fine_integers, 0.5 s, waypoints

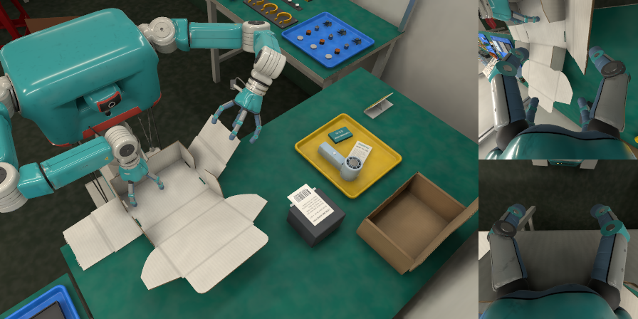R 405 -37 13, 2 1 -100, 67 74 2, 119, tips 0 -66 123, 66 0 123, 0 66 123, -68 0 123. L 513 252 184, 11 -65 -76, -64 53 -55, 111, tips 0 63 123, 61 0 124, 0 -61 124, -61 0 123. Base. Camera 1050 -123 941, -47 35 -81, 59 81 0
40467,-3706,1274,11297,29168,190,11889,0,-6606,12345,6579,0,12293,0,6623,12299,-6770,0,12263,51269,25213,18353,10276,-26238,10294,11101,0,6332,12344,6109,0,12364,0,-6110,12363,-6122,0,12345,0,0,0

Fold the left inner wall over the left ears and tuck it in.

40401,-3777,583,11321,29323,208,11869,0,-6607,12298,6634,0,12258,0,6628,12306,-5878,0,12463,56034,32317,12310,7015,-23979,17502,12610,0,7251,12341,7218,0,12367,0,-7219,12366,-7245,0,12346,-13,-5,10
